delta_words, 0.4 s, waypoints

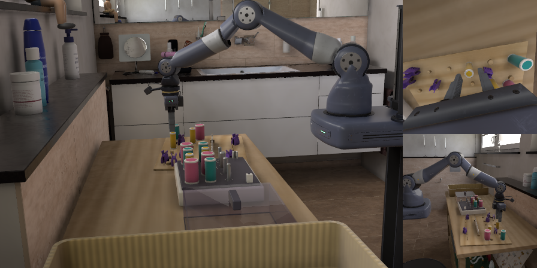R -120 385 1756, 0 100 0, -10 0 99, 39. Base. Camera 1256, -1 23 97, 100 3 0

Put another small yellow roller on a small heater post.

R right 3 down 25 near 4 tipaway 0 B500500500
